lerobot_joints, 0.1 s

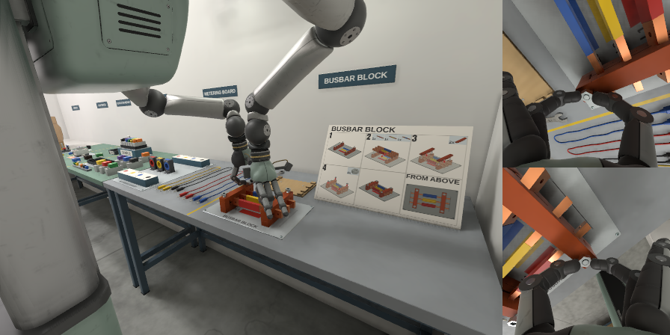R joints 80 11 -124 98 -63 -10 -56, 381 -85 64, -9 -12 -99, -59 -79 15, 13, tips 0 -17 130, 23 99 133, 0 13 131, -23 102 129. L joints 48 25 -69 82 -74 -39 96, 523 94 63, 12 -8 -99, -80 58 -14, 14, tips 0 17 129, 23 -103 129, 0 -14 131, -23 -102 129. Torso joints 893. Base. Camera -135 -450 387, 75 60 -29, 61 -79 -7
{"right_j1.pos": 80.2, "right_j2.pos": 11.5, "right_j3.pos": -123.7, "right_j4.pos": 98.2, "right_j5.pos": -63.4, "right_j6.pos": -10.0, "right_j7.pos": -56.4, "right_grip.pos": 10, "right_thumb_x.pos": 0.0, "right_thumb_y.pos": -17.4, "right_thumb_z.pos": 129.5, "right_index_x.pos": 23.0, "right_index_y.pos": 98.8, "right_index_z.pos": 132.6, "right_middle_x.pos": 0.0, "right_middle_y.pos": 13.3, "right_middle_z.pos": 130.8, "right_ring_x.pos": -23.0, "right_ring_y.pos": 102.5, "right_ring_z.pos": 129.1, "left_j1.pos": 48.3, "left_j2.pos": 24.7, "left_j3.pos": -69.0, "left_j4.pos": 81.6, "left_j5.pos": -73.8, "left_j6.pos": -38.6, "left_j7.pos": 95.5, "left_grip.pos": 11, "left_thumb_x.pos": 0.0, "left_thumb_y.pos": 17.3, "left_thumb_z.pos": 129.4, "left_index_x.pos": 23.0, "left_index_y.pos": -102.5, "left_index_z.pos": 129.1, "left_middle_x.pos": 0.0, "left_middle_y.pos": -14.4, "left_middle_z.pos": 130.5, "left_ring_x.pos": -23.0, "left_ring_y.pos": -102.3, "left_ring_z.pos": 129.5, "t1.pos": 892.6, "forward.pos": 0.0, "left.pos": 0.0, "turn_left.pos": 0.0}

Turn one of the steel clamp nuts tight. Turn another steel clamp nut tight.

{"right_j1.pos": 77.5, "right_j2.pos": 15.0, "right_j3.pos": -119.5, "right_j4.pos": 97.5, "right_j5.pos": -64.5, "right_j6.pos": -10.1, "right_j7.pos": -39.6, "right_grip.pos": 0, "right_thumb_x.pos": 0.0, "right_thumb_y.pos": -15.1, "right_thumb_z.pos": 127.3, "right_index_x.pos": 23.0, "right_index_y.pos": 99.8, "right_index_z.pos": 131.6, "right_middle_x.pos": 0.0, "right_middle_y.pos": 8.3, "right_middle_z.pos": 127.7, "right_ring_x.pos": -23.0, "right_ring_y.pos": 96.9, "right_ring_z.pos": 133.6, "left_j1.pos": 51.1, "left_j2.pos": 25.7, "left_j3.pos": -72.6, "left_j4.pos": 80.2, "left_j5.pos": -71.8, "left_j6.pos": -31.8, "left_j7.pos": 71.2, "left_grip.pos": 0, "left_thumb_x.pos": 0.0, "left_thumb_y.pos": 9.8, "left_thumb_z.pos": 124.3, "left_index_x.pos": 23.0, "left_index_y.pos": -96.5, "left_index_z.pos": 134.1, "left_middle_x.pos": 0.0, "left_middle_y.pos": -0.7, "left_middle_z.pos": 122.9, "left_ring_x.pos": -23.0, "left_ring_y.pos": -96.8, "left_ring_z.pos": 134.0, "t1.pos": 892.4, "forward.pos": 0.0, "left.pos": -0.1, "turn_left.pos": 0.0}
